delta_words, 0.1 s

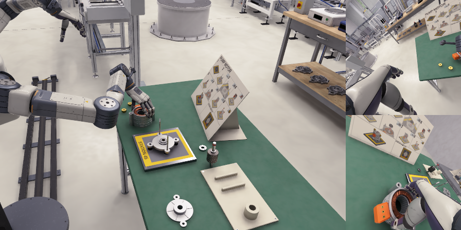R -120 790 1188, 0 100 0, 94 0 -35, 88, tips 16 -3 124, 21 100 125, 4 101 125, -13 96 121, -28 97 106. L -467 489 1369, 0 100 0, -71 0 -70, 96, tips 15 12 123, 21 -106 124, 4 -106 125, -13 -107 122, -28 -104 102. Camera 1714, 2 56 83, 100 -4 0

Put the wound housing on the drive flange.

R right 1 up 3 near 1 tipaway 0 close 15t501542497i499479502m500488500r501495500l500499500 L right 0
